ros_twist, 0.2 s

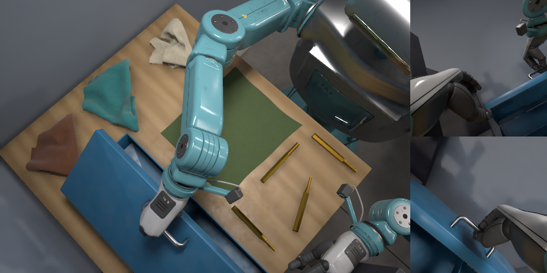R 746 -88 1060, 12 0 -99, 99 0 12, 0, tips 15 48 121, 17 56 124, 5 50 124. L 641 155 1085, 77 -30 -57, -61 -6 -79, 55, tips 15 -15 124, 21 -83 126, 4 -87 125. Base. Camera 715 -6 1773, -21 -20 -96, -70 72 1

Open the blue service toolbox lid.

right_twist: {linear: {x: 0.008, y: 0.000, z: 0.007}, angular: {x: 0.00, y: 0.00, z: 0.00}}
right_gripper: {position: 0.000}
right_thumb: {thumb_x: 0.000, thumb_y: 0.000, thumb_z: 0.000}
right_index: {index_x: 0.000, index_y: 0.000, index_z: 0.000}
right_middle: {middle_x: 0.000, middle_y: 0.000, middle_z: 0.000}
left_twist: {linear: {x: 0.033, y: 0.006, z: 0.003}, angular: {x: -0.01, y: -0.21, z: -0.02}}
left_gripper: {position: 0.059}
left_thumb: {thumb_x: 0.000, thumb_y: -0.027, thumb_z: -0.001}
left_index: {index_x: 0.000, index_y: 0.018, index_z: 0.000}
left_middle: {middle_x: 0.000, middle_y: 0.011, middle_z: 0.000}
cmd_vel: {linear: {x: 0.000, y: 0.000}, angular: {z: 0.00}}
